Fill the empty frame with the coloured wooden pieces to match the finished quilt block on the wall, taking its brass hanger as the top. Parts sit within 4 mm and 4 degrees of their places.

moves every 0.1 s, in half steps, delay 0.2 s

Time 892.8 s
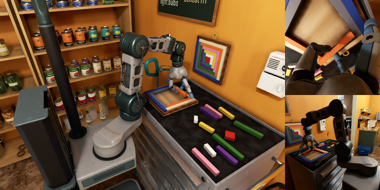C532 R551636482513599503587487547016t500482657i615500645m500517657r385500645e490554435

hold
hold
hold
R502504496504498502500
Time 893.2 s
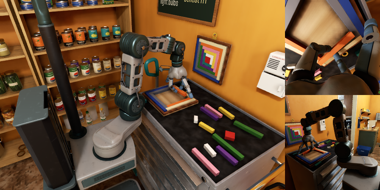C532 R551637482513599503587487547016t500482657i615500645m500517657r385500645e490554435

R504508492511498505500
R503510493
R502510499504500502500
R496508505
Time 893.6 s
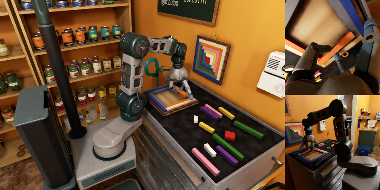C532 R552638481511599508587487547016t500482657i615500645m500517657r385500645e491554433

R498502504
R498500501
R498502501
R500512500
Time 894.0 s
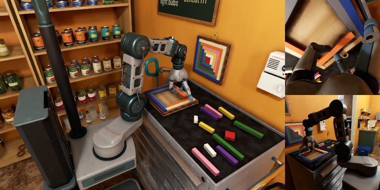C532 R551639482510599508587487547016t500482657i615500645m500517657r385500645e491554433

R500518500503500501500
R502518499
R501514497
hold
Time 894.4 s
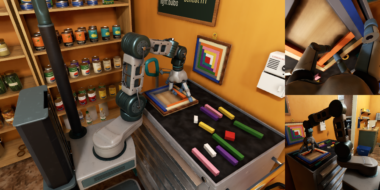C532 R551642482510599509587487547016t500482657i615500645m500517657r385500645e492554433

hold
hold
R500498500t500501500m500499500
R500494500497500499500t500501500m500501500
R500490500496502498500t500498500m500502500
